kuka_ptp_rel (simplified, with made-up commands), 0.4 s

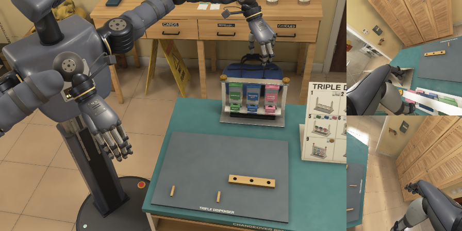R joints 111 30 -79 112 -102 98 -100, 484 -58 445, 0 0 -100, 100 0 0, 96, tips 15 -12 123, 21 106 124, 4 106 125, -13 107 122, -28 104 102. L joints 76 103 -68 91 109 -64 -26, 414 594 325, 0 0 -100, -98 22 0, 70, tips 15 -4 124, 24 -89 125, 7 -89 125, -10 -40 66, -21 -39 59. Torso joints 835. Base. Camera 1115 -274 1123, -60 39 -70, 63 77 -12

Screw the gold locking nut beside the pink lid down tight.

END
